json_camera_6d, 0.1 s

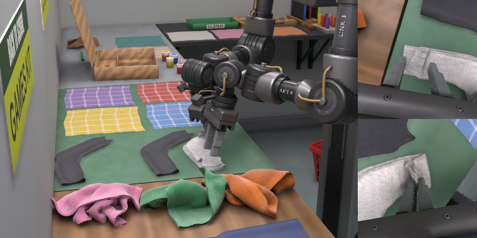R 95 35 1660, 20 78 59, 51 -60 62, 6. L 87 79 1480, -22 94 27, -30 -33 89, 40. Base. Camera 1437, -1 -94 -34
{"right": {"position": [0.095, 0.035, 1.660], "rotation": [-0.839, -0.178, 0.514, 0.508, -0.597, 0.622], "gripper": 0.006}, "left": {"position": [0.087, 0.079, 1.480], "rotation": [-0.927, -0.118, -0.356, -0.302, -0.329, 0.895], "gripper": 0.040}, "base": [0.000, 0.000, 0.000]}

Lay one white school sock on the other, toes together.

{"right": {"position": [0.092, 0.036, 1.657], "rotation": [-0.839, -0.178, 0.514, 0.508, -0.596, 0.622], "gripper": 0.015}, "left": {"position": [0.087, 0.079, 1.480], "rotation": [-0.927, -0.119, -0.356, -0.302, -0.329, 0.895], "gripper": 0.040}, "base": [0.000, 0.000, -0.001]}
